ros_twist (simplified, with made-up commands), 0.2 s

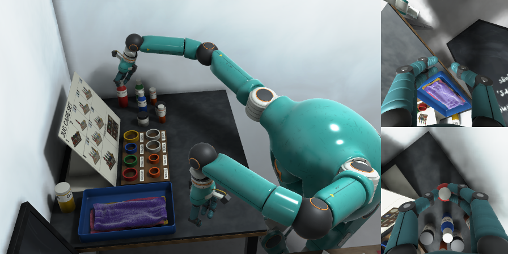R 460 -786 138, 24 -35 -91, -83 -56 0, 15, tips 0 -17 145, 12 14 146, -12 16 146. L 523 77 164, 1 0 -100, 88 48 0, 24, tips 0 21 145, 12 -20 146, -12 -21 146. Base. Camera 900 773 1110, -35 -71 -61, -89 46 -3

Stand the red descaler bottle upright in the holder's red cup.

right_twist: {linear: {x: 0.000, y: 0.012, z: 0.082}, angular: {x: 0.00, y: 0.00, z: 0.00}}
right_gripper: {position: 0.000}
right_thumb: {thumb_x: 0.000, thumb_y: 0.000, thumb_z: 0.000}
right_index: {index_x: 0.000, index_y: 0.000, index_z: 0.000}
right_middle: {middle_x: 0.000, middle_y: 0.000, middle_z: 0.000}
left_twist: {linear: {x: 0.000, y: 0.000, z: 0.000}, angular: {x: 0.00, y: 0.00, z: 0.00}}
left_gripper: {position: 0.025}
left_thumb: {thumb_x: 0.000, thumb_y: 0.000, thumb_z: 0.000}
left_index: {index_x: 0.000, index_y: 0.000, index_z: 0.000}
left_middle: {middle_x: 0.000, middle_y: 0.000, middle_z: 0.000}
cmd_vel: {linear: {x: 0.000, y: 0.000}, angular: {z: 0.00}}
